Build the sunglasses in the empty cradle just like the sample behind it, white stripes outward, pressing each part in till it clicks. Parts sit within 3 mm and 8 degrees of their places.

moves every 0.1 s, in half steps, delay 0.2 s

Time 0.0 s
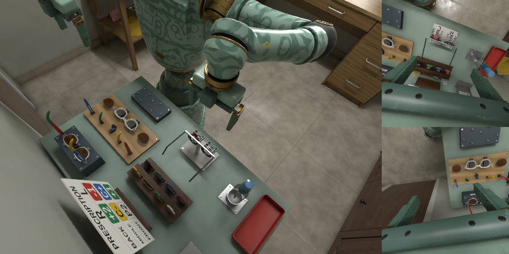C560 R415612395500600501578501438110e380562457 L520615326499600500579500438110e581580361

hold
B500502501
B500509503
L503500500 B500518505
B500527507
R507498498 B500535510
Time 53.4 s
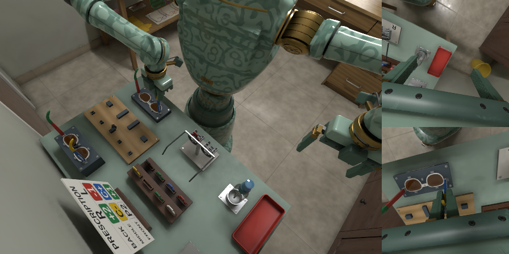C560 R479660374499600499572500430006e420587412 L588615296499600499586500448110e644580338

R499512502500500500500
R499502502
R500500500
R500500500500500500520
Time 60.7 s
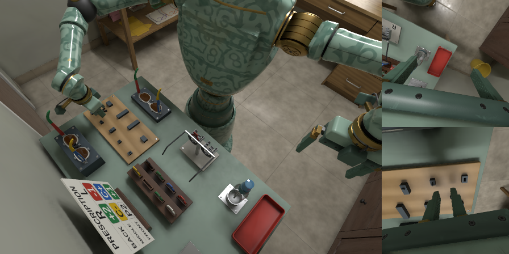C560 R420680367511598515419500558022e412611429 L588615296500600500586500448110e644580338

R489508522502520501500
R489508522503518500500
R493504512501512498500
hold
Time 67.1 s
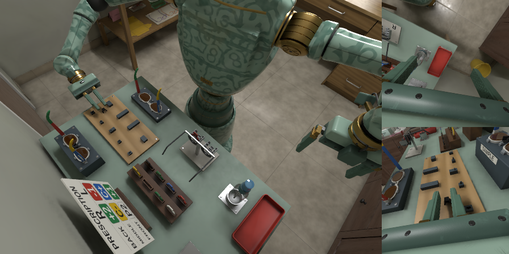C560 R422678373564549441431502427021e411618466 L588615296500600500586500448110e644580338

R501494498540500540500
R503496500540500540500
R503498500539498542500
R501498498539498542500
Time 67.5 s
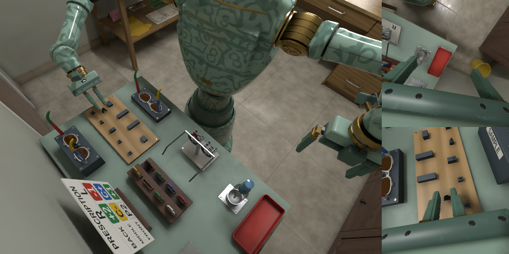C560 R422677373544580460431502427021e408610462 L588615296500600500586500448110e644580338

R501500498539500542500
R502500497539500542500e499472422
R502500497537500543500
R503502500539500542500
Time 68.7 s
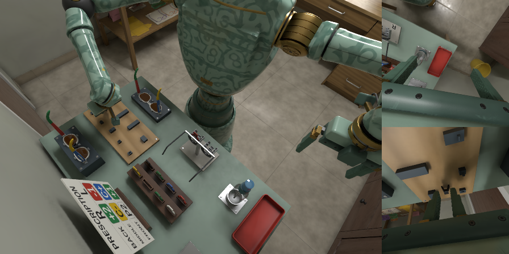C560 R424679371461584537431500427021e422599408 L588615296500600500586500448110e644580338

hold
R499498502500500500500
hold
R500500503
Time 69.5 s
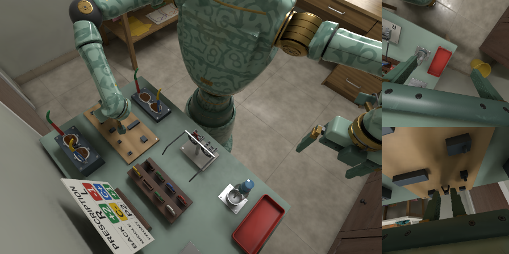C560 R423681372453576546430500428021e426600402 L588615296500600500586500448110e644580338

hold
hold
hold
R500500500500500500479
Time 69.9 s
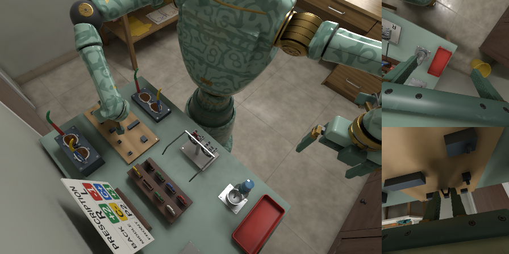C560 R422683373453575547430500429021e426602403 L588615296500600500586500448110e644580338

hold
hold
hold
hold
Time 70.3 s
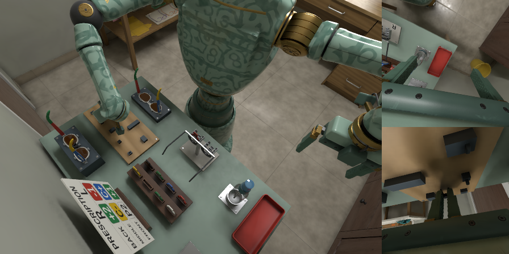C560 R422683373453575547430500429009e426602403 L588615296500600500586500448110e644580338

hold
R503484500497496498500
R507470500493492492500
R514472501485480481500
R520484500477468470500
R522492501475462463500
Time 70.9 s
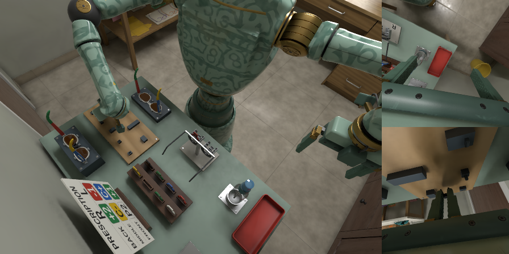C560 R423679373454579541433500426009e422598408 L588615296500600500586500448110e644580338

R523494503476462459500
R523494503479462459500
R523494503481460458500
R522496501485460456500
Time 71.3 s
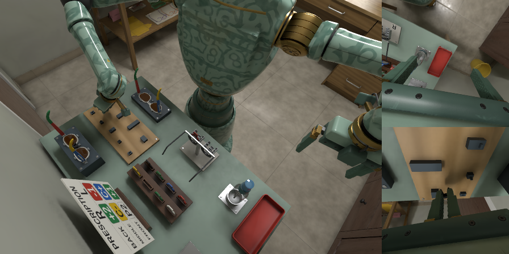C560 R428678373471594515457501410009e412597425 L588615296499600500586500448110e644581338

R523496503489462454500
R522494501492462454500
R523494503495460454500
R523496503499460454500
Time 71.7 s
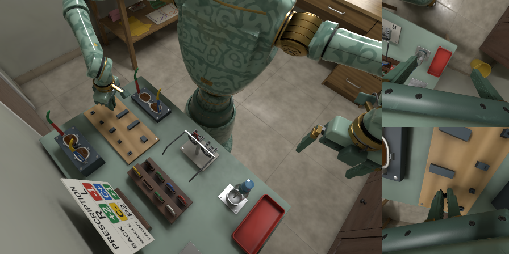C560 R433677373501600501485501401009e409600438 L588615296500600500586500448110e644581338

R525496504502460454500
R529496505507460455500
R532496507510460457500
R538496509510460460500
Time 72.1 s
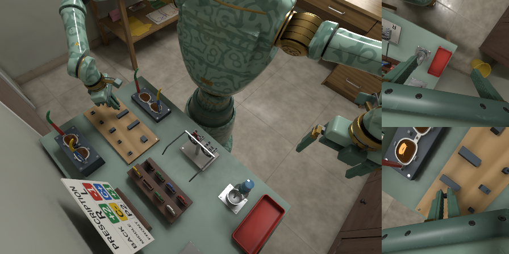C560 R438676374534594506515501401009e409603438 L588615296500600500586500448110e644580338

R542498514513460462500
R551500521514458468500
R562502527513458472500
R575504534513462480500
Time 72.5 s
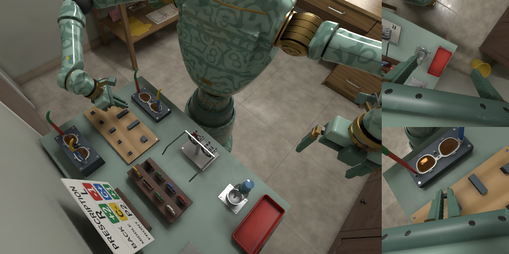C560 R445675376553581524540501408009e411605430 L588615296500600500586500448110e644580338

R577504538511466486500
R565504534508472489500
R549504525506480492500
R528502513504490495500
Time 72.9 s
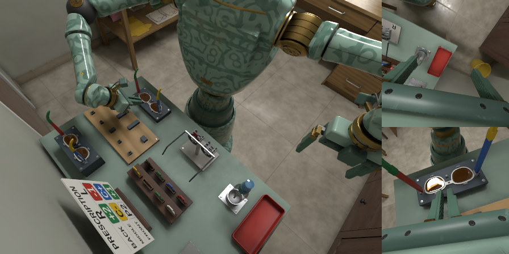C560 R462676383555568549566500425009e416609419 L588615296500600500586500448110e644580338

R508500506501496498500
hold
hold
R500500497
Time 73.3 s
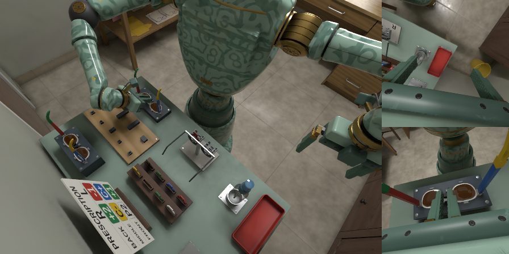C560 R466676386553565554572500430009e417610418 L588615296500600500586500448110e644580338

R501502496
R501504498501500498500
R500506500
R500506500
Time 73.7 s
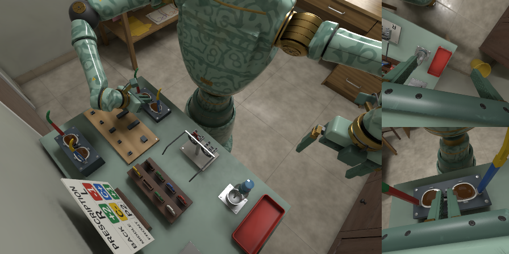C560 R466677385553565554572500430009e417610417 L588615296500600500586500448110e644580338

R502506501
R500506503
R499508502
R500508500
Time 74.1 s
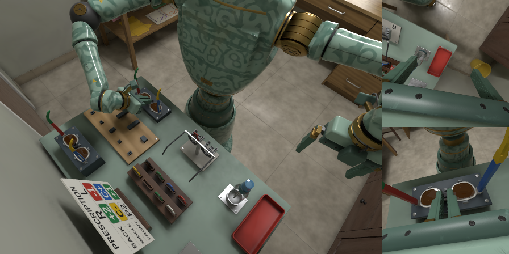C560 R466678385554564555572500430009e418611417 L588615296500600500586500448110e644580338

R502506501
hold
hold
R500510503
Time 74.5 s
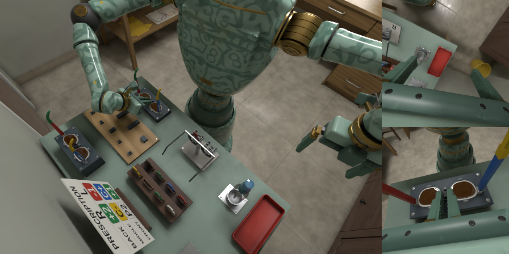C560 R466679385554564555572500430009e418612417 L588615296500600500586500448110e644580338

R501516506
hold
R501516506499498502500
hold
hold
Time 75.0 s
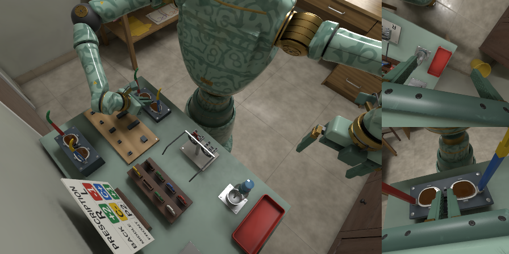C560 R466680385554564555571500430009e418612416 L588615296500600500586500448110e644580338

R500508503499500502500
R499500502
R500500500500500500500
R500498500500500500513
hold
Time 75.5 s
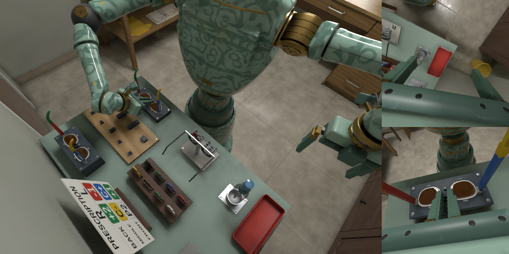C560 R466680385554564555572500430009e418612416 L588615296500600500586500448110e644581338

hold
hold
R498498499
R492488491
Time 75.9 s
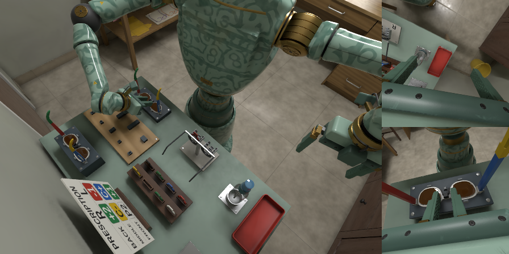C560 R466679385554564555572500430022e418612416 L588615296500600500586500448110e644580338

R485476484499500502500
R477456477491500508500
R473438472484500515500
R473426472480500520500
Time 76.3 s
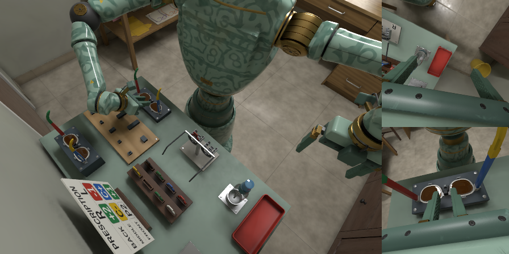C560 R464676382553565554572500430022e418610416 L588615296500600500586500448110e644580338

R473426472479498521500
R475428473477498523500
R477430475479500521500
R482444481482500517500
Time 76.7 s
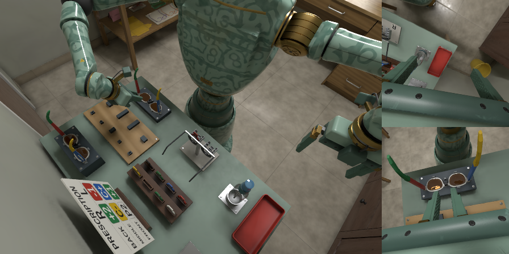C560 R457659376540582541572500431022e415596419 L588615296500600500586500448110e644580338

R487460488489500512500
R493480492495500506500
hold
hold
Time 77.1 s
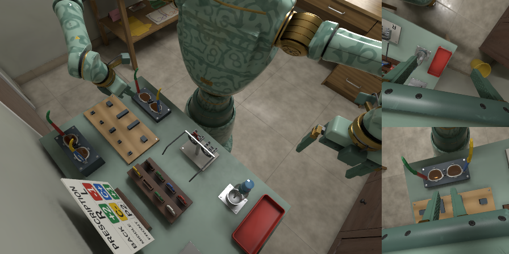C560 R454650372532589533572500431022e415589421 L588615296500600500586500448110e644580338

hold
hold
hold
hold
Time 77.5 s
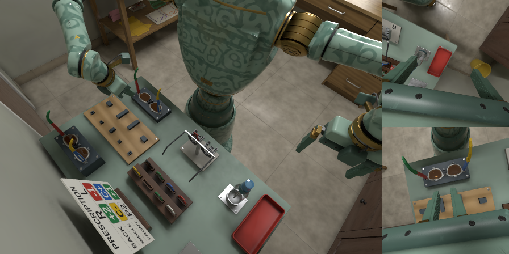C560 R454650372532589534572500431022e415589421 L588615296500600500586500448110e644580338

hold
hold
hold
hold
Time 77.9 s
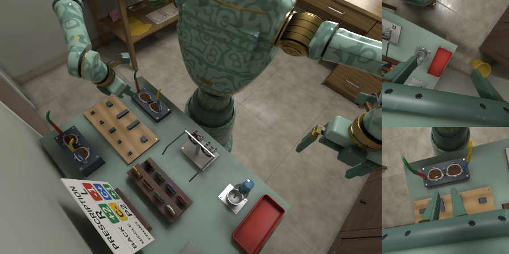C560 R454650372532589534572500431022e415589421 L588615296500600500586500448110e644580338

hold
hold
hold
hold
hold
hold
hold
hold
hold
hold
hold
hold
hold
hold
hold
hold
R500498500
done
